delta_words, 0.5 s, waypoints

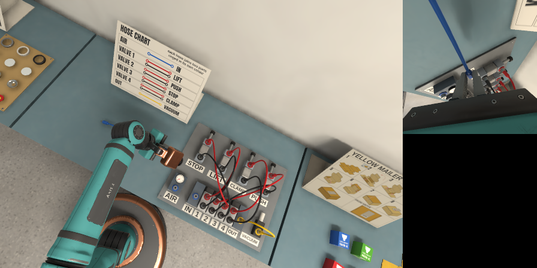R 3 869 203, 58 81 -4, 47 -29 83, 14. Base. Camera 961, 16 94 31, 99 -17 0

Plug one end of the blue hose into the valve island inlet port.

R right 30 up 40 near 50 tipaway 38 cw 16 close 13 B500500500
